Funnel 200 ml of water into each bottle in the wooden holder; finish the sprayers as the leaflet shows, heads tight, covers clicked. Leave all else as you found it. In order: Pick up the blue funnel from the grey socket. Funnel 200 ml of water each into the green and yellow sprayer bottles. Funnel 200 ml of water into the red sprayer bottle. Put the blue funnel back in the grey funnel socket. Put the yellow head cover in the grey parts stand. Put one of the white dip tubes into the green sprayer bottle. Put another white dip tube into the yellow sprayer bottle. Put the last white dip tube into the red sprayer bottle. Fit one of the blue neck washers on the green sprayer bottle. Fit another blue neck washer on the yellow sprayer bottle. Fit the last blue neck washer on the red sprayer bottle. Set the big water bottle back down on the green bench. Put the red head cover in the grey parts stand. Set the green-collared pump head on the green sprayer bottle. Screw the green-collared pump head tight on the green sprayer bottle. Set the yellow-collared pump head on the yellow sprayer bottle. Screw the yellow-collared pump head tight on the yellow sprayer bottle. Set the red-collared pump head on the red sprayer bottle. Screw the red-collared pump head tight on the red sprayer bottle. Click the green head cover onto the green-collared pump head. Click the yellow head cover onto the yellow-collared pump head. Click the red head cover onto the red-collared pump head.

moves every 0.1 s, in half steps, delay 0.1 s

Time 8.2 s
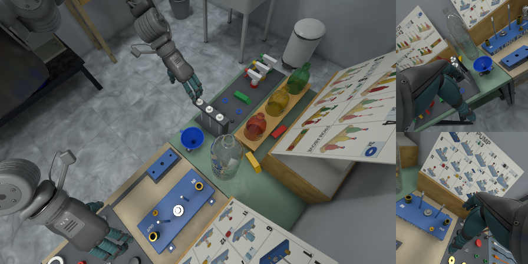C565 R440621247499600500574500432096t515488623i521606624m504606625r487607622e348562210 L478637356501600500427501568096t515512623i521394624m504394625r487393622e424541441

hold
Rt500499499i500502499
Rt500492497i500509496m500505498r500503499
Rt498484492i500516491m500514492r500510495
Rt499480487i500522485m500520486r500517489
Rt502483487i500519485m500515488r500518487
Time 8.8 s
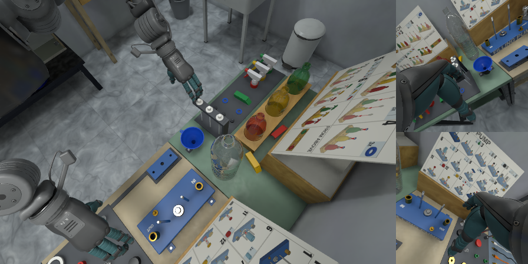C565 R440621247499600500574500432096t514477618i521614620m504615621r487613619e348562210 L478637356501600500427501568096t515512623i521394624m504394625r487393622e424541441

Rt502490491i500509491m500512490r500511490
Rt500496495i500505494r500509492
Rt498499498
hold
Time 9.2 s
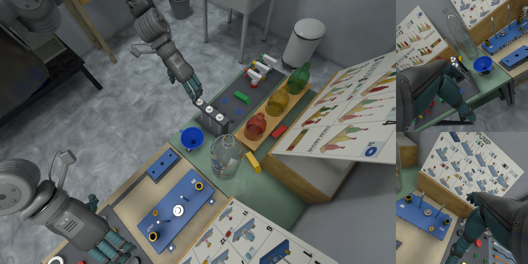C565 R440621247499600500574500432096t516464607i521628608m504629609r487627607e348562210 L478637356501600500427501568096t515512623i521394624m504394625r487393622e424541441

Rt500500499
Li501500500r500511501
Li502500500m501500500r500542494
Lm502500500r502564467
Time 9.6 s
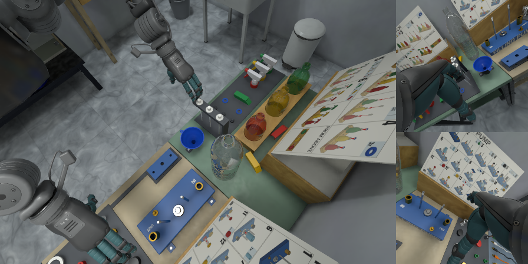C565 R440621247499600500574500432096t515464606i521630607m504630608r487631604e348562210 L478637356501600500427501568096t515512623i522394624m504394625r487400622e424541441

Li502500500m502500500r503552448
Lr503525455
Lr501504475
hold
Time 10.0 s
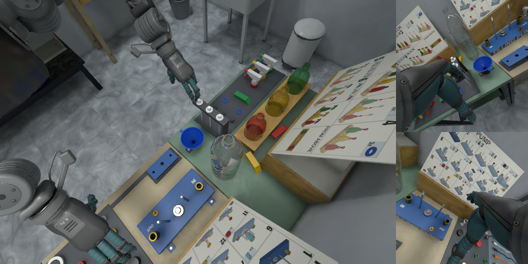C565 R440621247499600500574500432096t515464606i521630607m504630608r487631604e348562210 L478637356501600500427501568096t515512623i524395624m506394625r490460572e424541441

Lr500500496
Le504490494
Le509474486
Le513464480
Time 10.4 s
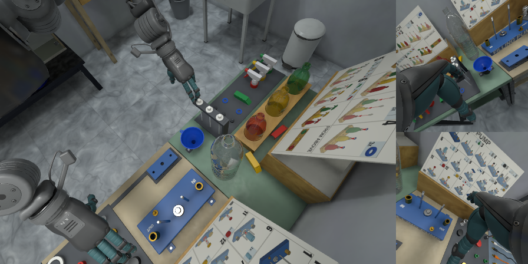C565 R440621247499600500574500432096t515464606i521630607m504630608r487631604e348562210 L478637356501600500427501568096t515512623i524395624m506394625r490460566e425539440

Le514462477
Le514462475
Le513464473
Le513464473
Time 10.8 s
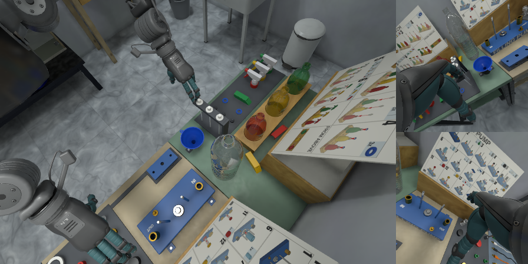C565 R440621247499600500574500432096t515464606i521630607m504630608r487631604e348562210 L478637356501600500427501568096t515512623i524395624m506394625r490460566e427533436

Le513468473
Le512470476
Le512472476
Le509474475
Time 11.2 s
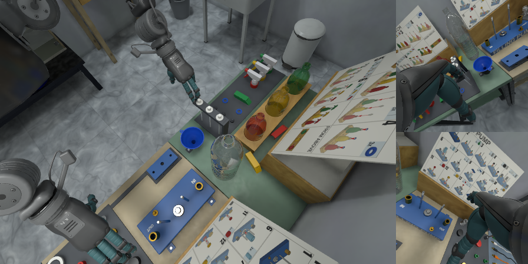C565 R440620247499600500574500432096t515464606i521630607m504630608r487631604e348562210 L478637355501600500427501568096t515512623i524395624m506394625r490460566e430525430

L501500502e509476475
Le508478477
Le508478477
Le508482477
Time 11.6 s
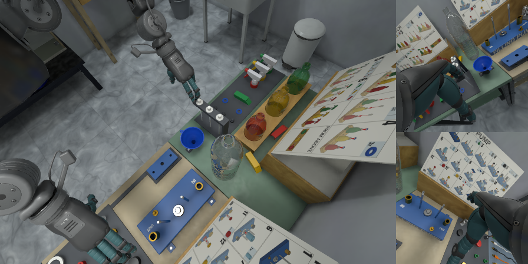C565 R440620247499600500574500432096t515464606i521630607m504630608r487631604e348562210 L478637356501600500427501568096t515512623i524395624m506394625r490460566e432521426

Le508482477
Le508482477
Le508484477
Le506484478
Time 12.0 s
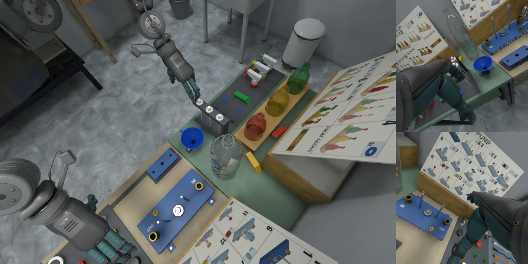C565 R440620247499600500574500432096t515464606i521630607m504630608r487631604e348562210 L478637356501600500427501568096t515512623i524395624m506394625r490460566e434517420

R499506507506496500500t500507507i500489509m500489509r500489509 L496494500t500490501i500514501m500511500
R494522522522490500500t500512510i500488510m500488510r500488510 L489480500t500488501i500515501m500512500
R486540545542482498500i500488510m500487510r500488510 L484472491497504499500t500487501i500513500m500512500
R479552566562476494500t500508506i500495504m500494504r500495504 L481476473494510496500t500488500i500511500m500512500
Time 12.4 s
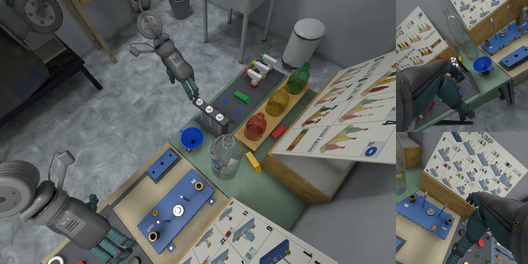C565 R440623250499600510577507436096t515472613i521620615m504621617r487621613e344567208 L476634355501600500427501568081t515502624i524408626m506404625r490460566e431513418

R475546577580472485500t500505503i500495503m500495503r500495503 L478486457491514493500t500487500i500512500m500512500e498514516
R472526576594476471500t500504502i500496502 L480498445487518490500t500488500i500512500m500512500e513534523
R470500553599488456500t500501501i500496502m500498501 L483508442484520487500t500488500i500512500m500512500e523558536
R472474516595504442500t501509503i500488505m500493502 L483520442483522483500t500489500i500510500m500512500
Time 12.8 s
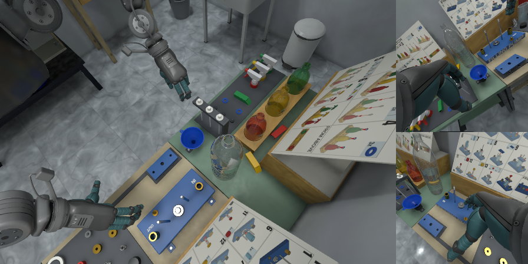C565 R435630267505578563589525461096t515479618i521614619m504615621r487616616e326585203 L473632346506599492435510576053t515488624i524422625m506418625r490460566e433519423

R472460468583524439500t500496498i500500501m501500500 L488532449479522480500t500490500i500505500m500511500
R470458424567542441500t500503501i500501500m500499500 L496546458475520475500t500496500i500504500m500505500
R466468399551550449500t500497499i500506497m500503499 L505554470474518474500t500497500m500503500e520624544
R461482393536552460500t502500500e406506512 L508560477474516474500
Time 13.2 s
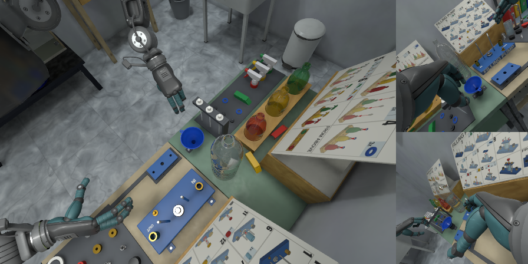C565 R431621263537532587590512458096t515480618i521611621m504613621r487615617e305595204 L472638337517596478448528581034t515478624i524429626m506429625r490460566e437537432

R461492393525552471500t500499499e426482504 L511560485477514475500
R455496393517550478500m500501500e437478504 L509556486478514477500t501492499i499504499m500504499r500499499
R449506395513550484500 L504544490484512481500t500498500i500500499m501500500r500499500
R445512399508550488500 L500524496i500499500
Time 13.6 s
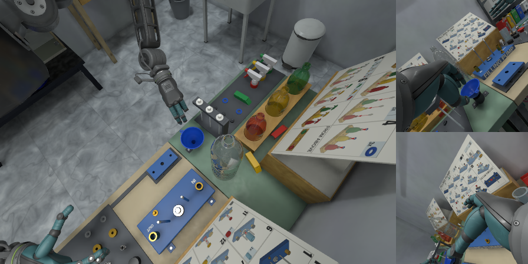C565 R423618237573503568568504427096t515480618i521614619m504614621r487615617e285594207 L474650332531585458465551578027t515474624i523433625m506432625r490460566e443558433

R442514403503548492500t500499500 L502506499497502497500m500498500
R437516407500546496500
R432518411499546498500 Lt500501500
R430520416498546501500
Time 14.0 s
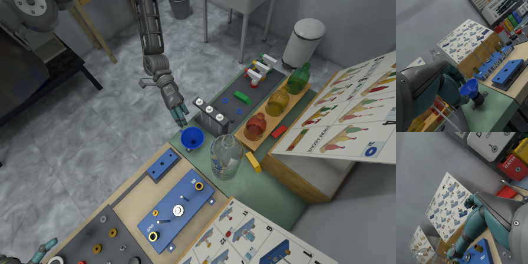C565 R411620216592497540540502408096t515480618i521614619m504614621r487615617e275590209 L474652331532583455468554578030t515475624i524431625m506430625r490459566e444559433

R436520426496540501500 L500500500
R449516443496530501500
R465510462499520503500
R484504483
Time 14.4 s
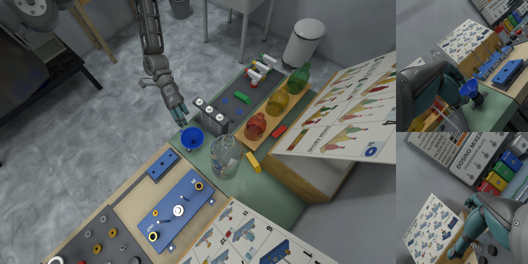C565 R399624201599499515515501401096t515480618i521614619m504614621r487615617e269588211 L474652331532583455468554578030t515476624i524431625m506430625r490459566e444559433

R497502497500504500500
hold
hold
L504514494497500499500
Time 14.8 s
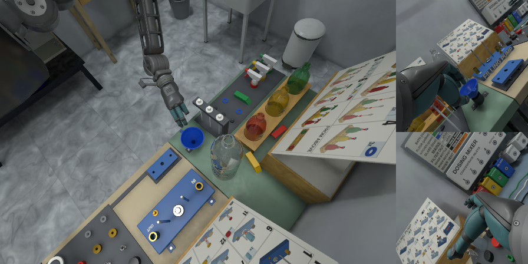C565 R398625200599500512512501401096t515480618i521614619m504614621r487615617e269588211 L474652331532583455468554578030t515476624i524431625m506430625r490459566e444559433

L510530487495500498500
L512538482
L512536482497500499500
L513532484
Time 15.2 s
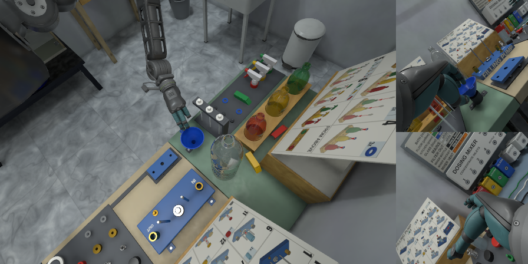C565 R398624200599500512512501401096t515480618i521614619m504614621r487615617e269588211 L476658329533582453468556576030t515476624i524431625m506430625r490459566e447567430

L512526487
L507516491
hold
hold
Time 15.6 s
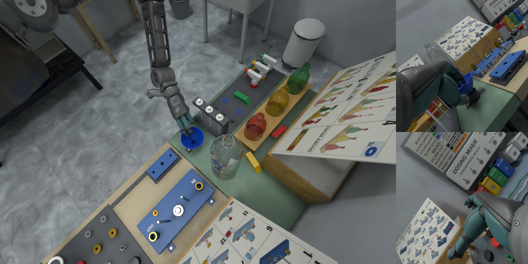C565 R398624200599500512512501401096t515480618i521614619m504614621r487615617e269588211 L478662326533582453468557576030t515476624i524431625m506430625r490459566e449570428

hold
Lt500495500i500505500m500504500
hold
Lt500495500i500505500m500504500
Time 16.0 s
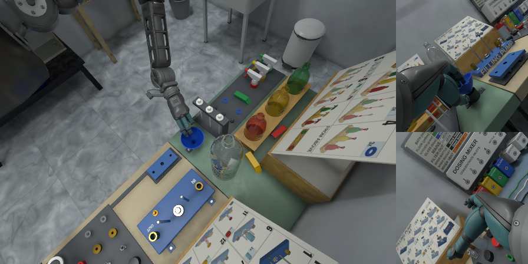C565 R398624200599500512512501401096t515480618i521614619m504614621r487615617e269588211 L478662326533582453468557576029t515475624i524431625m506431625r490459566e449570428

Lt500495500i500505500m500504500
Li500505500m500504500
Lt500496500i500505500m500504500
Lt500496500i500505500m500504500
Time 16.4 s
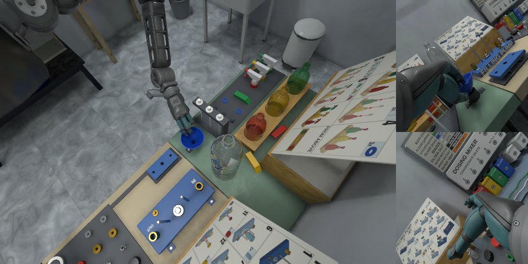C565 R398624200599500512512501401096t515480618i521614619m504614621r487615617e269588211 L478662326533582453468557576016t515468624i524438626m506437625r490459566e449570428

Lt500496500i500505500m500504500
Lt500496500i500506500m500504500
Lt500495500i500506500m500505500
Lt500495500i500506500m500505500
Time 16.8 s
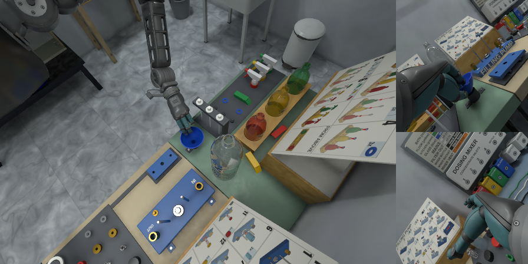C565 R398624200599500512512501401096t515480618i521614619m504614621r487615617e269588211 L478662326533582453468557576005t516463625i524445626m506442625r490459566e449570428

Lt499495500m500505500
Lt499500500i500502499m500505500
Lt500492497i499505498m500502498r500500499
Lt502485494i498507497m500504497r500500497
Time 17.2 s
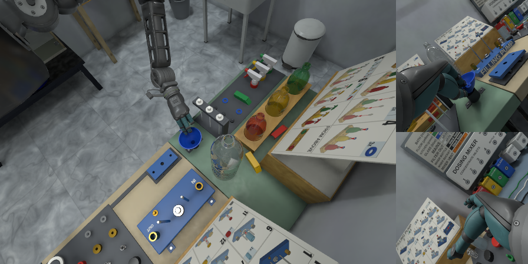C565 R398625200599500512512501401096t515480618i521614619m504614621r487615617e269588211 L478662326533582453468557576000t515463625i524450626m506446626r490459566e449570428

Lt503478491i498506497m499505496
Lt503479492i498504498m499507496r500500497
Lr500500497
Lt504481493
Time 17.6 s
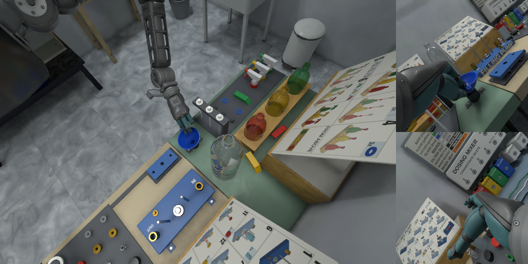C565 R398624200599500512512501401096t515480618i521614619m504614621r487615617e269588211 L478662326533582453468557576000t514461624i523451625m506446625r490459563e449570428

Li499505498r500500497
hold
Lr500500497
hold
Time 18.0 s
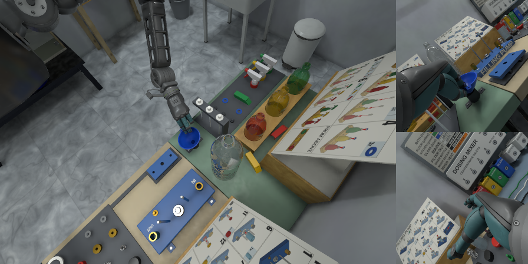C565 R398624200599500512512501401096t515480618i521614619m504614621r487615617e269588211 L478662326533582453468557576000t514461625i523452625m506446624r490459560e449570428

Lr500499497
hold
L500496500e498498501
Re501500502 L500478500m500506497r499499499e483496517
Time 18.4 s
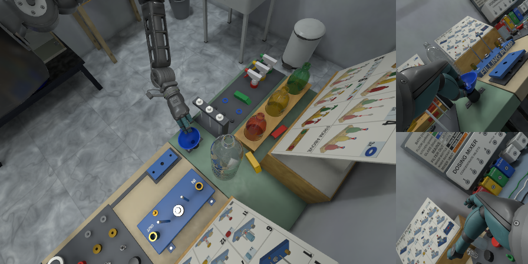C565 R398624200599500512512501401096t515480618i521614619m504614621r487615617e269588211 L478662326533582453468557576000t514461625i523452625m506446624r490458556e449570428

L499454498
L503428490503504501500
L501412482506508504500
R500500500 L505418470509516507500
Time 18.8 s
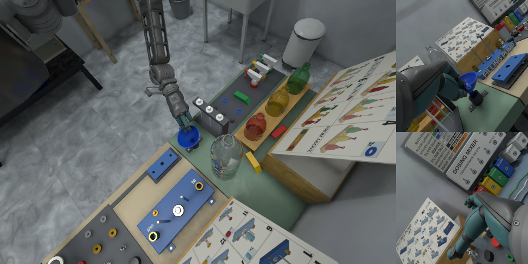C565 R398624200599500512512501401096t515480618i521614619m504614621r487615617e269588211 L478653325532583454469555578000t514461625i523452625m506446624r489457556e443566434

L509434462514524509500
L509438458514528509500
L506438465512534508500
L502438473509538507500e506508498
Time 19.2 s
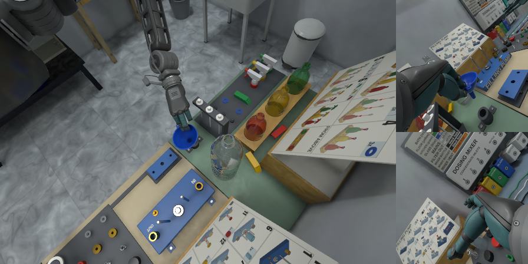C565 R398624200599500512512501401096t515480618i521614619m504614621r487615617e269588211 L479641319521588457478547586000t514461625i523452625m506446624r489457556e442564435

L502434478509542507500t505480492i499504498r500499500
L504432483507552508500
L512422493502566506500
L529420508491574506500
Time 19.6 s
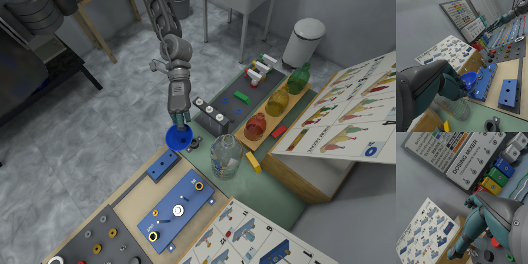C565 R398625200599500512512501401096t515480618i521614619m504614621r487615617e269587211 L479628315504592460503540592000t514461624i523451625m506446624r489457556e444566433

L548432522481574506500
L556452527476562505500
L549472526480546504500
L533488517488526503500
